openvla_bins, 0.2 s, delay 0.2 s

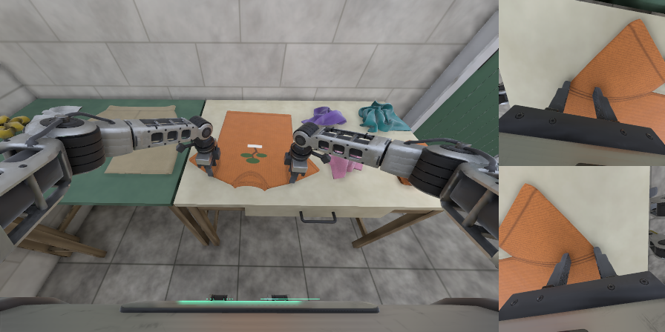R 169 35 660, 0 61 79, -10 79 -61, 44. L -152 11 679, 0 62 79, 10 -78 61, 43. Base. Head 0 52. Camera 1341, 0 -62 -79

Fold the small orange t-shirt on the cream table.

128 129 130 128 128 128 102 128 130 130 128 128 128 100 128 128 128 128 128
